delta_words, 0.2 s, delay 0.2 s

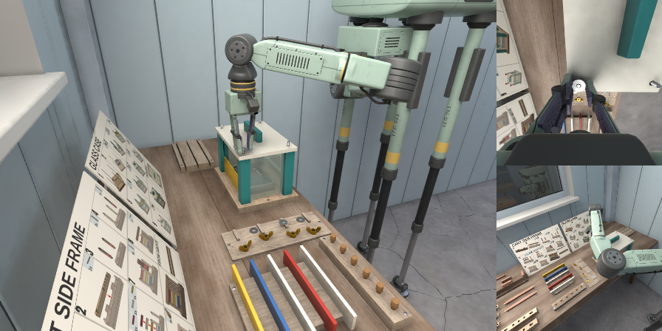R -15 321 765, 0 100 0, 94 0 35, 21. Base. Camera 1252, 0 45 89, 100 1 0

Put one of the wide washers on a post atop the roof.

R down 7 tipaway 0 close 21
